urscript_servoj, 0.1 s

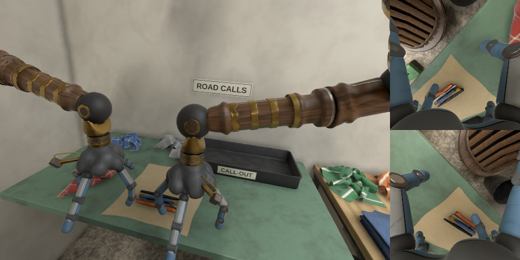R joints 43 67 -129 128 47 -78 8, 369 -92 58, 0 0 -100, 0 100 0, 143, tips 0 -85 179, 146 0 158, 0 78 179, -146 0 157. L joints 56 70 -134 132 45 -75 0, 368 177 58, 0 0 -100, -1 100 0, 143, tips 0 85 179, 143 0 160, 0 -77 179, -146 0 157. Torso joints 479. Base. Camera -42 -196 485, 90 22 -36, 26 -96 6
servoj([0.7482, 1.1652, -2.2527, 2.2419, 0.8136, -1.3633, 0.1478]) # right
rq_move(68) # right
set_thumb([0.000, -0.085, 0.179]) # right
set_index([0.146, 0.000, 0.158]) # right
set_middle([0.000, 0.078, 0.179]) # right
set_ring([-0.146, 0.000, 0.157]) # right
servoj([0.9824, 1.2288, -2.3350, 2.2968, 0.7809, -1.3038, 0.0015]) # left
rq_move(69) # left
set_thumb([0.000, 0.085, 0.179]) # left
set_index([0.143, 0.000, 0.160]) # left
set_middle([0.000, -0.077, 0.179]) # left
set_ring([-0.146, 0.000, 0.157]) # left
set_torso([0.479])
set_base([0.000, 0.000, 0.0000])

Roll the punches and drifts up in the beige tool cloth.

rq_move(90) # right
set_thumb([0.000, -0.077, 0.179]) # right
set_index([0.146, 0.000, 0.157]) # right
set_middle([0.000, 0.066, 0.179]) # right
set_ring([-0.146, 0.000, 0.158]) # right
rq_move(91) # left
set_thumb([0.000, 0.077, 0.179]) # left
set_index([0.146, 0.000, 0.157]) # left
set_middle([0.000, -0.065, 0.179]) # left
set_base([0.000, 0.000, 0.0004])
